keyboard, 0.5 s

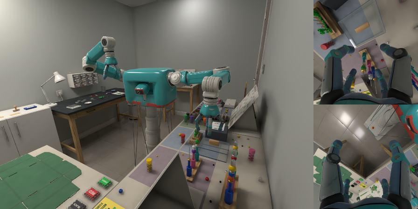R -301 98 1012, 0 100 0, 85 0 -53, 126, tips 0 -73 123, 72 0 123, 0 72 123, -72 0 123. L 231 329 637, -1 100 0, 97 1 -23, 80, tips 0 50 123, 42 0 123, 0 -43 123, -43 0 124. Base. Camera 496, -1 29 96, 100 5 0

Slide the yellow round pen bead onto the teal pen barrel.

L> d69 f12 w27 i1 e9 x40 thumb 0 -17 0 index -16 0 0 middle 0 17 0 ring 18 0 0
